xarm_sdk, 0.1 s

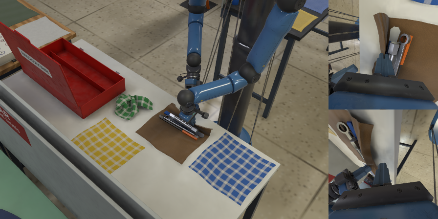R 289 -40 43, 56 49 -67, -77 -1 -64, 0. L 391 40 45, -32 0 -95, 95 1 -32, 3. Base. Camera 1336 678 1305, -52 -45 -72, -68 74 3
right.set_servo_cartesian([289.1, -40.3, 43.4, -136.3, 21.7, -70.2])
right.set_gripper_position(0)
left.set_servo_cartesian([391.2, 40.3, 44.7, -161.6, -0.3, 90.5])
left.set_gripper_position(24)
base.move(0.0, 0.0, 0.0)

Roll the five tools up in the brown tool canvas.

right.set_servo_cartesian([288.9, -39.9, 43.4, -136.3, 21.7, -70.2])
left.set_servo_cartesian([397.6, 40.3, 46.4, -160.1, -0.5, 90.5])
left.set_gripper_position(52)
base.move(-0.1, 0.0, 0.0)
